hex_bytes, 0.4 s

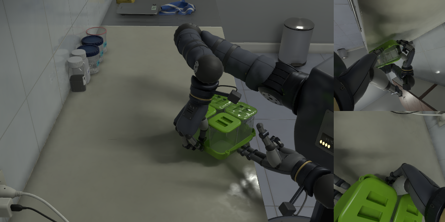R 89 670 825, 27 94 21, -73 34 -59, 0, tips 15 39 124, 24 50 126, 6 51 125, -10 43 56, -22 41 51. L 208 570 747, -57 -59 57, 19 -77 -60, 96, tips 20 13 123, 27 -143 97, 4 -155 100, -10 -38 59, -24 -37 54. Camera 710, 0 56 83, 100 0 0

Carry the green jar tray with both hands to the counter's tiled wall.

73D8AE7618037E87ECFFF8008008008008008008008008008008008008008008008B580E8F97F782C821000800800800800800800800800800800800800800800800
